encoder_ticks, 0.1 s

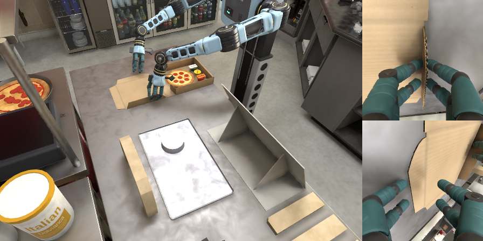R joints 55 33 -62 58 99 -47 -77, 654 -154 40, 39 61 -69, 2 74 67, 46, tips 19 -31 131, 19 31 131, -19 31 131, -19 -31 131. L joints 83 8 -112 47 82 -57 -45, 661 105 29, 34 7 -94, 3 100 8, 1, tips 19 11 131, 19 -6 131, -19 -10 131, -19 12 131. Torso joints 757. Base. Camera 945 963 811, -31 -60 -73, -89 46 0
2674,2428,1338,2712,3172,1516,1171,46,19,-31,131,19,31,131,-19,31,131,-19,-31,131,2995,2134,775,2580,2986,1404,1531,1,19,11,131,19,-6,131,-19,-10,131,-19,12,131,757,0,0,2048

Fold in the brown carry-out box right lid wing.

2674,2429,1338,2713,3172,1516,1172,47,19,-32,131,19,31,131,-19,31,131,-19,-31,131,3020,2169,751,2669,2936,1425,1610,0,19,-16,114,19,29,102,-19,26,103,-19,-27,102,757,0,0,2048
